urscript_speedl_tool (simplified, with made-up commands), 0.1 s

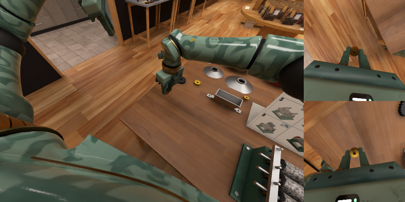R 72 371 325, 0 100 0, 80 0 60, 25. L -171 171 482, 14 94 32, 13 30 -94, 25. Base. Camera 1320, 0 82 58, 100 0 0

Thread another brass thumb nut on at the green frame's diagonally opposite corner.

right: speedl(in_tool([0.002, -0.001, -0.082, 0.00, 0.00, 0.00]), a=5)
right: rq_move(219)
left: speedl(in_tool([0.000, 0.000, 0.000, 0.00, 0.00, 0.00]), a=5)
left: rq_move(255)
set_base([0.000, 0.000, 0.00])
